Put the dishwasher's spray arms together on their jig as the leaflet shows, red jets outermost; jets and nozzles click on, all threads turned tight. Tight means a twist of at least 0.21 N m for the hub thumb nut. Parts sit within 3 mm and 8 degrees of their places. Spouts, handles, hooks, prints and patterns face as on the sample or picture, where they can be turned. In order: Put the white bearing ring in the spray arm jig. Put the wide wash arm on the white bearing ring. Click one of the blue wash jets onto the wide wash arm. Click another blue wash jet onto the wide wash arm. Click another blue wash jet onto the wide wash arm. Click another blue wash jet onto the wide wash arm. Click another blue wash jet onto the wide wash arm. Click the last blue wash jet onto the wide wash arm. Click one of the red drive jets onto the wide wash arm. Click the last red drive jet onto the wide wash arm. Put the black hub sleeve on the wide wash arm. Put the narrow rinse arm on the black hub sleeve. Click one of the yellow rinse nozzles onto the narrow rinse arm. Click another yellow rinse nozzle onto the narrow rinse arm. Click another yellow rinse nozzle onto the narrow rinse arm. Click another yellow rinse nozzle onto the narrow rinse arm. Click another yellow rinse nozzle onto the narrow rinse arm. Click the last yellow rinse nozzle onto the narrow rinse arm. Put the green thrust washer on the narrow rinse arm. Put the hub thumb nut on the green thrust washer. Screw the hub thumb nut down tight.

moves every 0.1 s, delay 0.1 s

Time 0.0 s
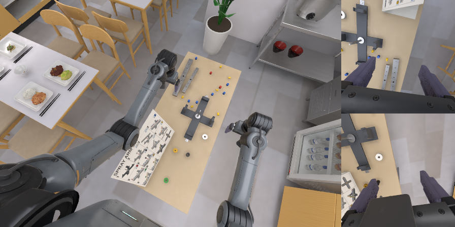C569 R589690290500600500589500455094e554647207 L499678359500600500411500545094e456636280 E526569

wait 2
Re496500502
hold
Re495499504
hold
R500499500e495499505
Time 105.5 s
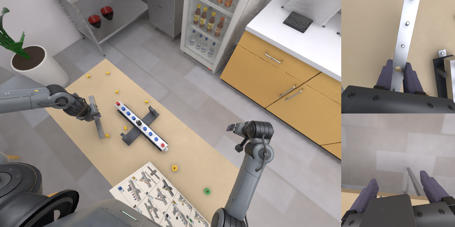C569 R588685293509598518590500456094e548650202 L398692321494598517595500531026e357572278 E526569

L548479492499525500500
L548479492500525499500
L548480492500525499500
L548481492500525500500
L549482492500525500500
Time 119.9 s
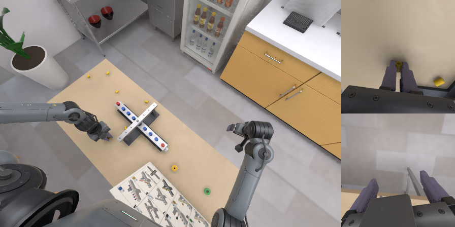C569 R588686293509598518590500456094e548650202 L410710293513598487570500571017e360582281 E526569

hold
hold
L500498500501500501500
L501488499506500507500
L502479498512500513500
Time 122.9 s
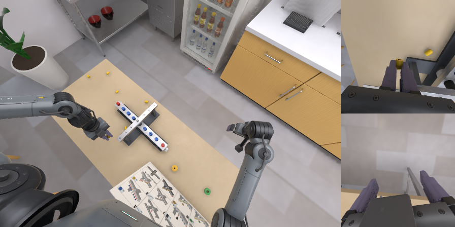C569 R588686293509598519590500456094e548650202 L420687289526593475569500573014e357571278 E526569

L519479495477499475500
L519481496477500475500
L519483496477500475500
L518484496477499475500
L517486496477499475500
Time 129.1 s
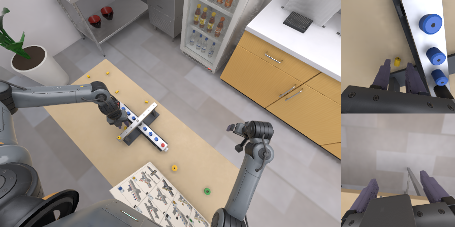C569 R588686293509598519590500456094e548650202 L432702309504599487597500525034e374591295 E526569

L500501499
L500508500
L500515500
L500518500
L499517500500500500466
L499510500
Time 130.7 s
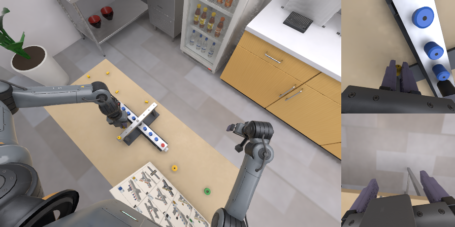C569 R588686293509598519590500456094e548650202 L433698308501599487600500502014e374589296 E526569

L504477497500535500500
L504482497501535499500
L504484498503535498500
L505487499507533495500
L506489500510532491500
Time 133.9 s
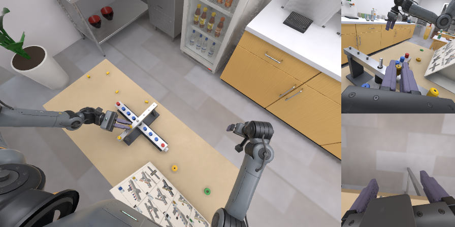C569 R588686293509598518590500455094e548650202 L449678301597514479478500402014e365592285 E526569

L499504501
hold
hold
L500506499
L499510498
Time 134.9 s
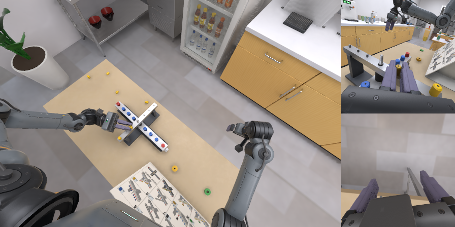C569 R588686294509598519590500456094e548650202 L449680301597511478478501402014e367596285 E526569

hold
L500506499
L500502500500499504513
L500501500
hold
L500500500
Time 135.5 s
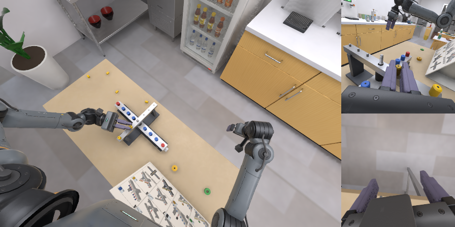C569 R588686293509598518590500456094e548650202 L449680301597513479479500402026e366594285 E526569

L500498500
L500490500
L497483501500500502500
L485488503502500509500
L472496505504500516500
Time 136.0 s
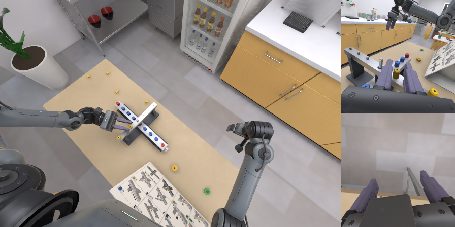C569 R588686293509598519590500456094e548650202 L448676302596517479479500402027e362586283 E526569

L458502506505499522500
L449504507504497526500
L446504509503491527500
L446504510502484525500
L449504510501479522500
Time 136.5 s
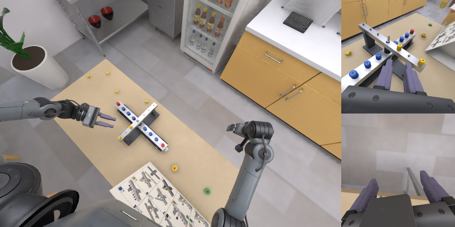C569 R588686293509598519590500456094e548650202 L422677306581558491489500401027e353565270 E526569

L451504510499475520500e491475470
L452503510497472518500
L453502510496470516500
L454502509495469513500
L455502509495468511500
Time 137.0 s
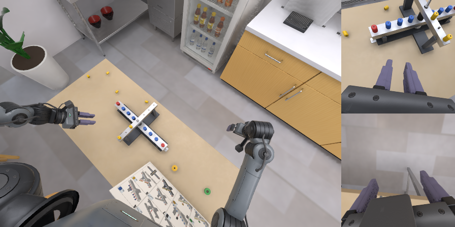C569 R588685293509598518590500456094e548650203 L395678312551583522540500408027e350553256 E526569

L456502508495467509500
L457502507494467507500e498497488
L458501506494467504500e498499489
L458501506496466503500e498501490
L459501505497465502500
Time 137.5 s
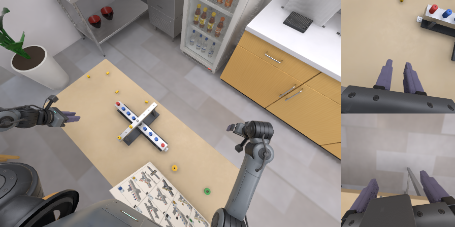C569 R588686293509598519590500455094e548650202 L371679316521591535587500450027e349552250 E526569

L460501506498465501500
L460501506499465501500
L461501505500465500500
L462501504501465500500
L462502504500465500500e499508502
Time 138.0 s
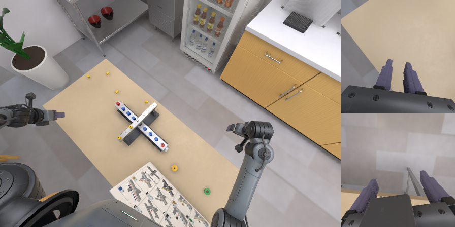C569 R588686293509598518590500456094e548650202 L349680319494592538599500516027e348553249 E526569

L463502504500465500500e499511504
L463502503500464501500e499513506
L464502502500464501500e500513511
L465502502500465500500
L465503501500465500500
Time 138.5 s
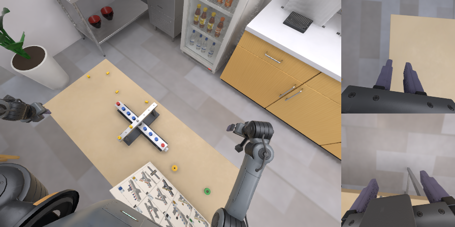C569 R588686293509598519590500455094e548650202 L328681320471592526567500574027e348560254 E526569

L466503502500464500500
L467504502500464500500
L469505501500466500500
L476507500499472501500
L483507500499480501500
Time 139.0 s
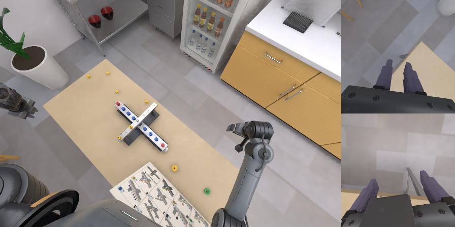C569 R588686293509598519590500455094e548650202 L310683321462592503508500600027e352568269 E526569

L491505500500490500500
L497502499500497500500
hold
hold
hold
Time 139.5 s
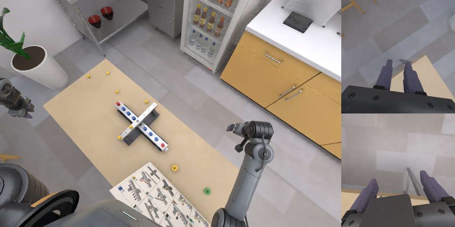C569 R588686293509598518590500456094e548650202 L307685321462592497494500600027e354570272 E526569

hold
B503500498
B512498493
B523494487
B535491480
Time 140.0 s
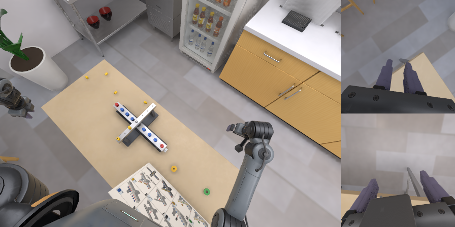C569 R588682296509598518589500455094e549647205 L308681324461592497494500600027e355566276 E526569

B545489473
B553487469
B559487466
L501500501 B561488465
B561488465
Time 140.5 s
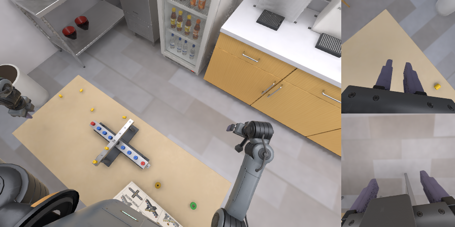C569 R594686297509598519589500454094e553651206 L313686328462592498495500600027e359571278 E526569

B558488467
B552490470
B543492474
B533494480
B522496487
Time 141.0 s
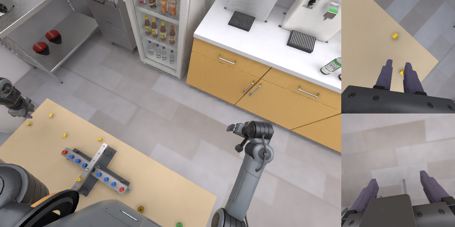C568 R593684299509598519590500456094e554649207 L312683325462592497493500600027e359568276 E526569

B510498494
hold
hold
hold
hold
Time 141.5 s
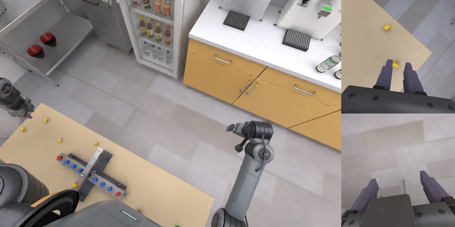C569 R586684295509598519590500456094e547649204 L304683321461592497493500600027e352568272 E526569

hold
hold
hold
E513499
E538497
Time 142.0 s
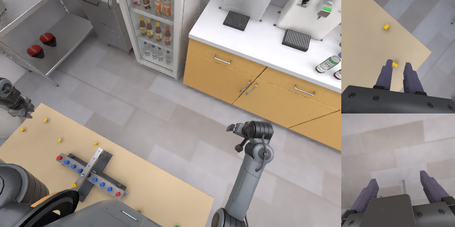C569 R586684295509598519590500456094e547649204 L305683321461592497493500600027e352569272 E527569

E572495
E603493
E627491
E638491
E635491
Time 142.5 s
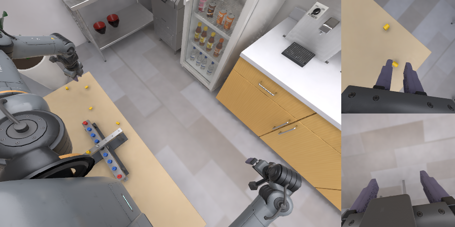C567 R604684257515598514566500425094e533649188 L355683389463592512532500595027e380569326 E558567

E618492
E590494
E554496
hold
hold
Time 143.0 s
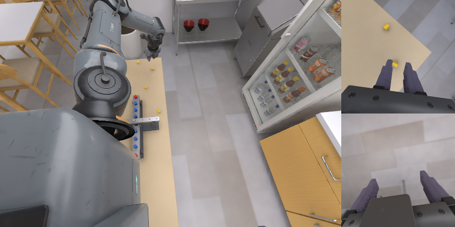C565 R596683188520598503512500401094e498647171 L465682439477592531580500560027e449567372 E584565

hold
hold
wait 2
L500501499499494499500
L500502499497487497500
L501507499495479495500
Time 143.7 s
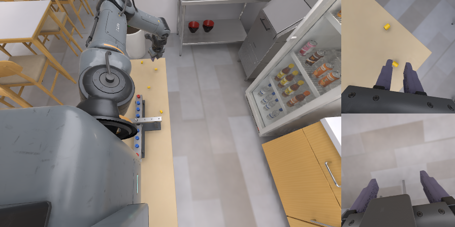C565 R594683185521598502509500400094e496647171 L471682439477593529578500562027e456568374 E585565

L500511498494473494500
L501514497495471493500
L501516498496470493500
L502516499496469492500
L503517499497469491507
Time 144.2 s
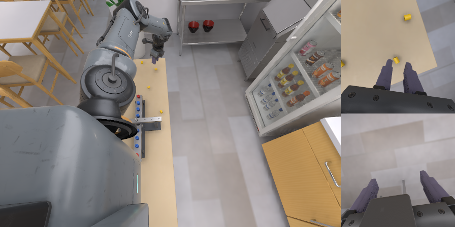C565 R594683185521598502509500400094e496647171 L472690438480598508536500593027e469578373 E585565

L502517499499470491500
L502517499500472491500
L502515500500477493500
L502512501500483495500
L502507501501491497500
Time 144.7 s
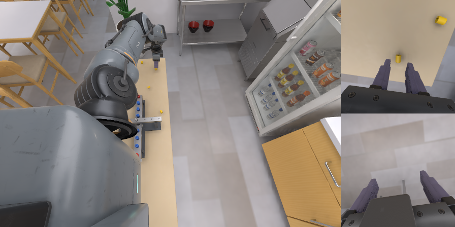C565 R594683185520598502509500400094e496647171 L473698438493600499486500599034e470587371 E585565

hold
hold
hold
hold
L500508500
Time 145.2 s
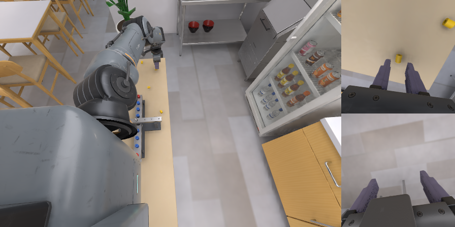C565 R594683185521598502509500400094e496647171 L473699438495600499482500598034e469587372 E585565

L500516500
L500520499
L500517500500501500466
L500510500
hold
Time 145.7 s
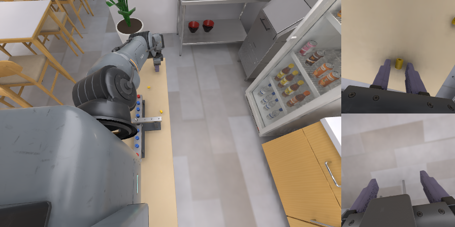C565 R594683185521598502509500400094e496647171 L473708438495600499483500598034e472599367 E585565

L500500501
hold
hold
hold
hold
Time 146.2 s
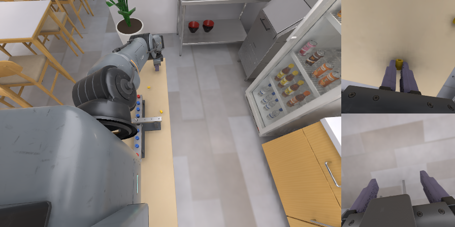C565 R594683185521598502509500400094e496647171 L473708438495600499482500598014e472599367 E585565

L500499499
L500493493500504500500
L501487485500509500500
L501483476499514500500
L502483465499519500500
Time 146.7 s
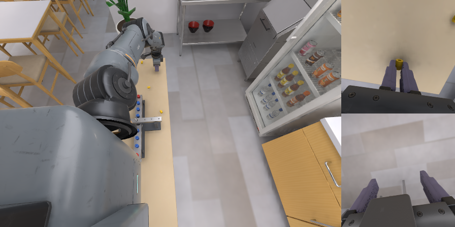C565 R594683186521598502509500400094e496647172 L474703432495600500495500600014e466582373 E585565

L504484457499523499500
L505484453498525496500
L506484450497525493500
L507485450495525489500
L508487450493525487500
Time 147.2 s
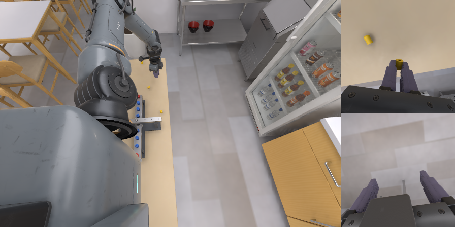C565 R594683185520598502509500400094e496647171 L476693407505600498540500592014e450560373 E585565

L507488450490524485500
L507488450488523484500
L506487450486522484500
L506487450484522485500
L505488450482522486500
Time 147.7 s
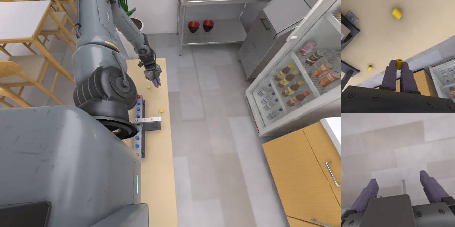C565 R594683185521598502509500400094e496647171 L480686380526592470576500565014e445551371 E585565

L505488451480521487500
L503487451479520488500
L503487452477519489500
L502487452476518490500
L502487452475517492500
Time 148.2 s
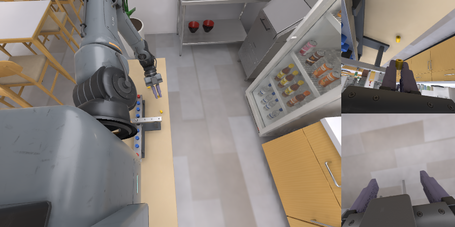C565 R594683185521598502509500400094e496647171 L482679353525564427595500533014e450557373 E585565

L501487453474517494500
L501487454473515494500
L501488455472512496500
L501491459474509497500
L502496468479504498500
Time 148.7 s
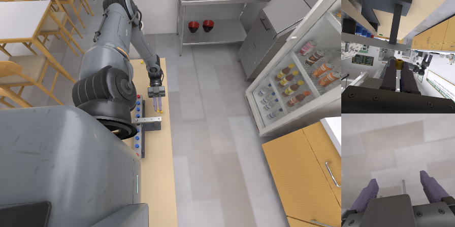C565 R594683185521598502509500400094e496647171 L483672328508518402600500508014e460575374 E585565

L501500480486501499500
L500501491494500500500
L500500498499500500500
L500500501
hold
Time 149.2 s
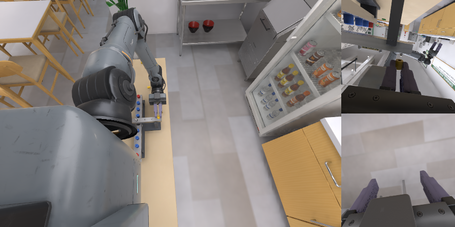C565 R594683185521598502509500400094e496647171 L483672323507505400600500507014e462581373 E585565

hold
L500503500
L500506501
L500507500
L500506500
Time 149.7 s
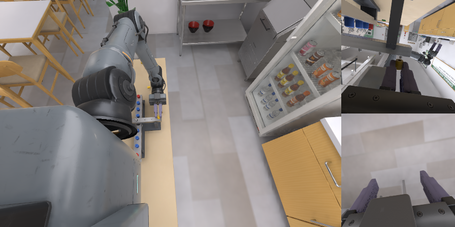C565 R594683185521598502509500400094e496647171 L483674323507505400600500507014e463583373 E585565

L500505500
L500504500
hold
hold
L500506500
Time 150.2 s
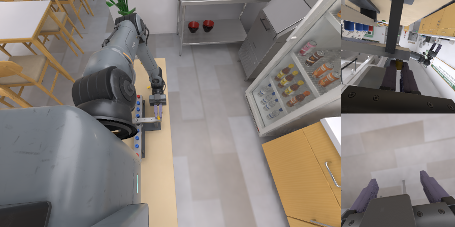C565 R594683185521598502509500400094e496647171 L483676323507505400600500507014e463584372 E585565

L499509499
L499512499
L498514498
hold
hold
